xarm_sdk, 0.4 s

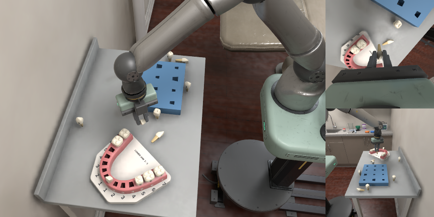R 557 205 128, -10 5 -99, -87 -49 6, 17. Base. Camera 428 694 904, 7 -57 -82, -99 -13 0
arm.set_servo_cartesian([556.7, 205.1, 127.5, 176.5, 5.4, -61.0])
arm.set_gripper_position(132)
base.move(0.0, 0.0, 0.0)

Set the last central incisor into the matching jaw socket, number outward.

arm.set_servo_cartesian([607.7, 295.0, 134.0, 178.0, 22.7, -59.6])
arm.set_gripper_position(107)
base.move(-0.1, 0.0, 0.0)
